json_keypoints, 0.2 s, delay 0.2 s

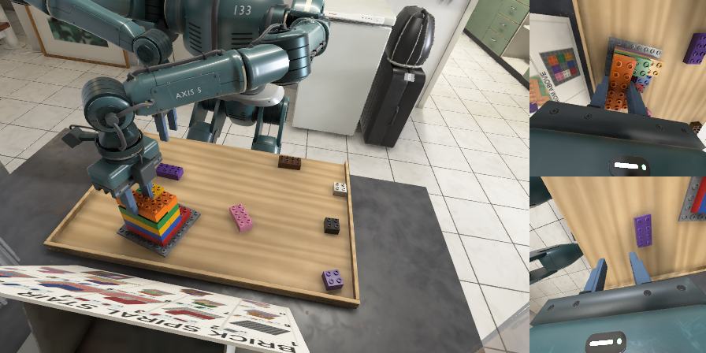R 326 -66 104, -1 0 -100, 100 3 -1, 41. L 570 6 117, -1 -1 -100, -98 18 1, 31. Base. Camera 872 296 549, -71 -13 -69, -25 96 8
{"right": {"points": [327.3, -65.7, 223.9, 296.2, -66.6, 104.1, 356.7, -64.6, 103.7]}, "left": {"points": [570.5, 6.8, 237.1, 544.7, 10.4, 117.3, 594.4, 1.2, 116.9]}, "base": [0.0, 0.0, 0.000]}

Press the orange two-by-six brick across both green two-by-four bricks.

{"right": {"points": [327.2, -65.7, 223.9, 296.1, -66.6, 104.1, 356.6, -64.6, 103.7]}, "left": {"points": [570.6, 6.6, 229.9, 550.9, 9.0, 110.1, 588.1, 2.2, 109.8]}}
